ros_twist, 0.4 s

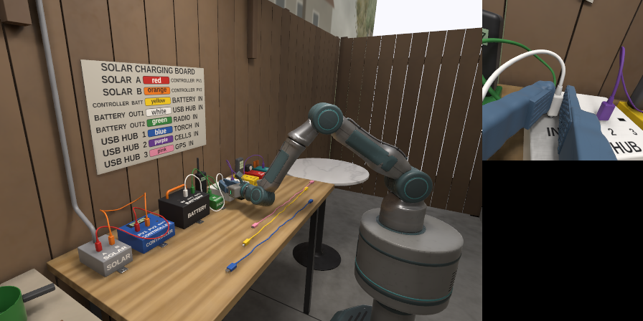R 695 319 73, 99 -13 -5, -13 -99 0, 11. Base. Camera -163 1153 513, 65 -71 -27, -74 -67 0

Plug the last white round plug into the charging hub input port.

twist: {linear: {x: -0.001, y: -0.001, z: -0.025}, angular: {x: -0.01, y: -0.01, z: 0.00}}
gripper: {position: 0.000}
cmd_vel: {linear: {x: 0.000, y: 0.000}, angular: {z: 0.000}}
